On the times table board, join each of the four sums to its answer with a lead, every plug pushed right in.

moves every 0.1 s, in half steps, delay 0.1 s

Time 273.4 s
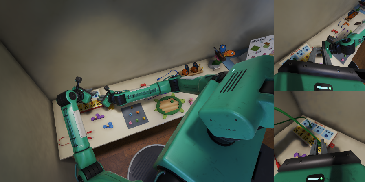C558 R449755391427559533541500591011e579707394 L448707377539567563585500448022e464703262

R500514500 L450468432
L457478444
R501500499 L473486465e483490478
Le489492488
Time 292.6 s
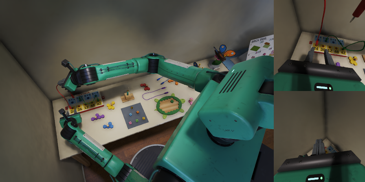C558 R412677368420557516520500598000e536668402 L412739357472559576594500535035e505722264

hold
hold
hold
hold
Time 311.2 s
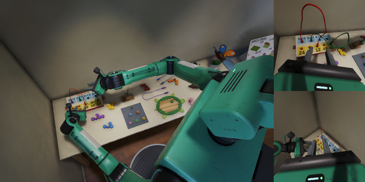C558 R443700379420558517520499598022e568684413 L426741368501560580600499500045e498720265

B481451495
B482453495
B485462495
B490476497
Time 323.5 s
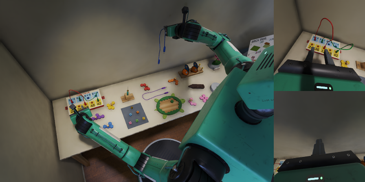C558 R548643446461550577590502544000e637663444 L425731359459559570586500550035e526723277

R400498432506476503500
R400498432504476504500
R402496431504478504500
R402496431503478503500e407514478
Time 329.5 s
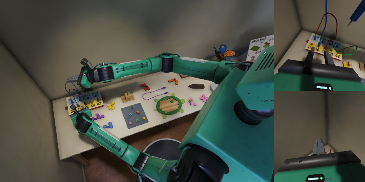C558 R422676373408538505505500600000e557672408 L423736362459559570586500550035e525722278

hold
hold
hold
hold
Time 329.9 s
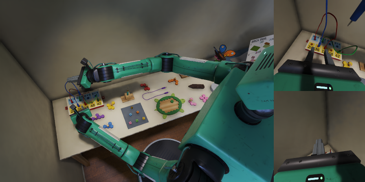C558 R422676373408538505505500600000e557672408 L423736362459559570586500550035e525722278

L501498501500500500495
L497506508499500501500
L492514518
L488524531497500503500
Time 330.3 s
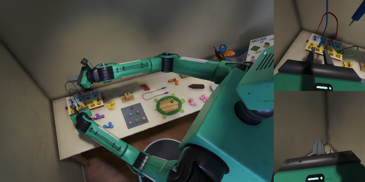C558 R422676373408538505505500600000e557672408 L422737363459559569586500550030e525722279

L482532539
L480532540497500503500
L483530535
L486524529
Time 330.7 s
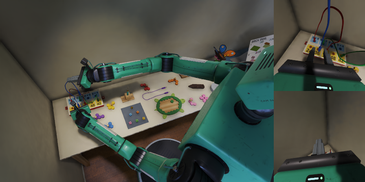C558 R422676373408538505505500600000e557672408 L418744371458560568586503550030e521719284

L488520522
L491512517
L494508511
L498504507
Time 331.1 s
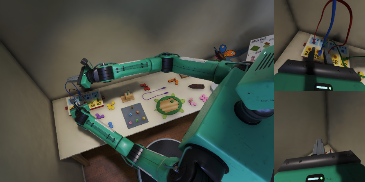C558 R422676373408538505505500600000e557672408 L415748376458560568586503550030e518717287

hold
hold
L501496499500500500470
hold
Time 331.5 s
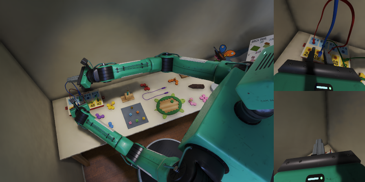C558 R422676373408538505505500600000e557672408 L415749376458560568586503550028e517716288

hold
L503498500
R503500500 L503500500
R500508500 L500506506
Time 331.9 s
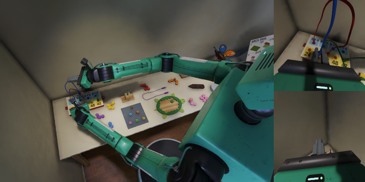C558 R422676373408538505505500600000e557672408 L415749376458560568586503550011e517716288

R497520503 L495512510503500500500
R494532505 L493522513504500499500
R494536508 L493528513504500496500e473488503
R496532507 L497526508
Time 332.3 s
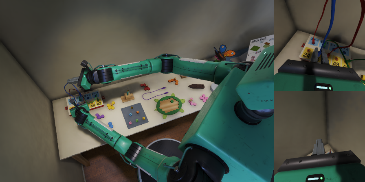C558 R421681374408538505505500600000e557674407 L413753378459559570586501550011e515715289

R497520503 L501518501
R501508501 L504508499
R503500500
hold
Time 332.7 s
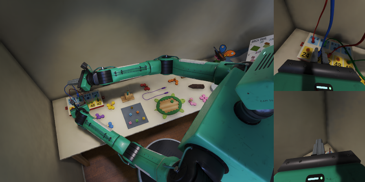C558 R420685375408538505505500600000e557675406 L413757379460559570586500550011e513714289

hold
hold
hold
R504496499 L501496501
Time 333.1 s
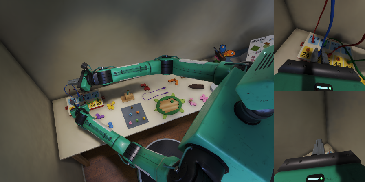C558 R420686375408538505505500600000e557675406 L413757379460559570586500550011e513714289

hold
hold
hold
hold
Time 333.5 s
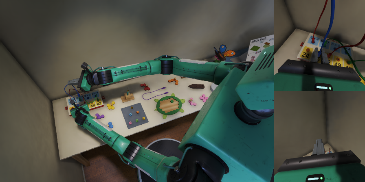C558 R420685375408538505505500600000e557675406 L413757379460559570586500550011e513714289

hold
R503504500 L494500517501500501500
R503510500 L485504531
R503514500 L488508525
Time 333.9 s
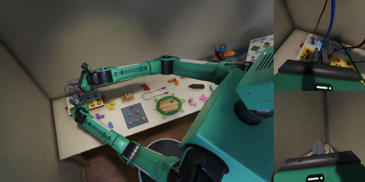C558 R420686375408538505505500600000e557676406 L412757382459558570586500550011e512713290

R501514499 L497514508
R503512497 L501512499
R504512496 L503506497
R504514499 L503504497
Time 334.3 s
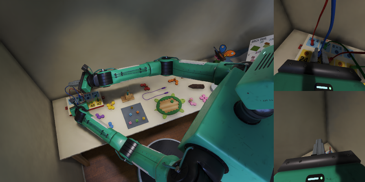C558 R420689374408538505505500600000e558677405 L410760384459558570586500550011e509711292

R503516500 L503508500
R501514501 L500510500
R503512500 L501510499
hold
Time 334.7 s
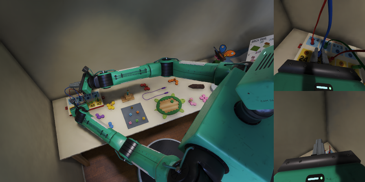C558 R420693375408538505505500600000e558679404 L410762384459558570586500550011e508710293

R503502500
hold
hold
hold
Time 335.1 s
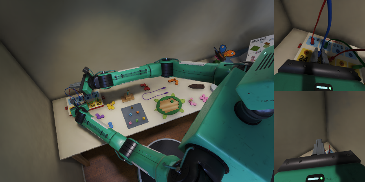C558 R420694375408538505505500600000e559679404 L410762384459558570586500550011e508710293

hold
L504508499500500500500
L506516497
L507524496
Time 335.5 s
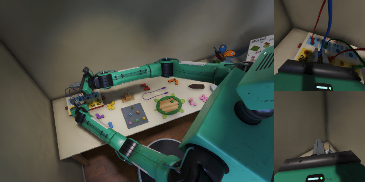C558 R420694375408538505505500600000e559679404 L410763384459558571586500550011e508710293

L510528496
L510528496
hold
hold
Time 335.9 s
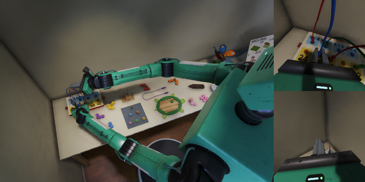C558 R421693375408538505505500600000e558679404 L410764384458556571586500551011e507710292

hold
hold
hold
L509512497
L506506497497502497513
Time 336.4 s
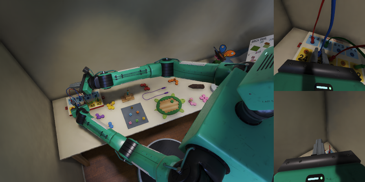C558 R421693375408538505505500600000e558679404 L410764384458556571586500551011e507710293

L506504497
hold
hold
L504494499
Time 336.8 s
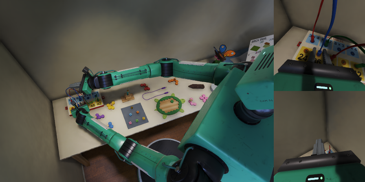C558 R420694375408538505505500600000e558679404 L411765383459558571587500550024e508710292

L506490495
L510484488
L515474478
L519468471
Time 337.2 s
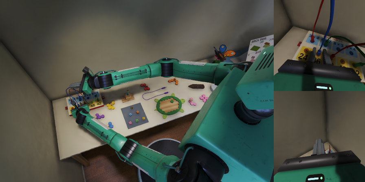C558 R420694375408538505505500600000e559679404 L411764382459558571587500550024e509712291

L524460461e529526470
L530454453e534528463
L533450444
L537446443500504500511
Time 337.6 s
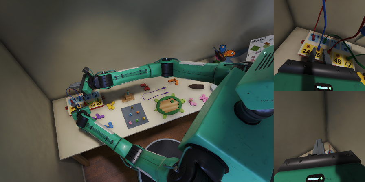C558 R420694375408538505505500600000e559679404 L416756375459558571587500550024e517718285

L534452454500512500500
L531458471500520500500
R506506500 L526466489500528500500
R511516500 L524472502500534500500
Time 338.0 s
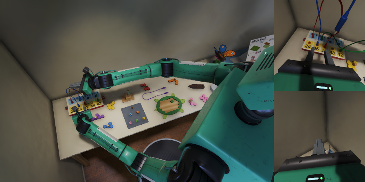C558 R420693375408538505505500600000e559679404 L423746365465558573590500543035e522722277

R517528503 L522474506500536500500
R522538506 L522472506500536500500
R527550511 L522472506500536500500
R528558515e530538497 L523472503500536500500
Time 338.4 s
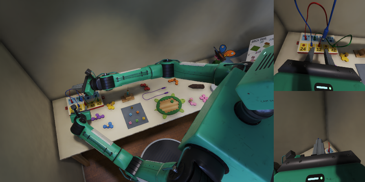C558 R423699375408538505505500600000e562682404 L428741366484558579598500520035e515720272

R525558518 L523472503500536500500
R521550516 L523474503500536500500e451478497
R514536512 L518478505500530500500
R511526509 L513484499500522500500
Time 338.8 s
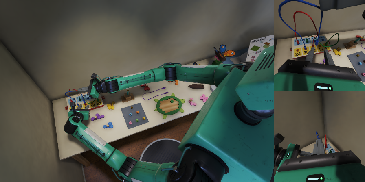C558 R428711378408538505505500600000e567689404 L432736367505559581600500494035e506717271

R508512503 L508490500
hold
hold
L503498500
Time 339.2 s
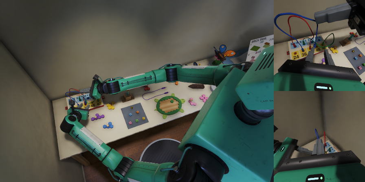C558 R429715379408538505505500600000e569691404 L433734367512559580599500484035e503715271

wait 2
L503498500
hold
L503500500
hold
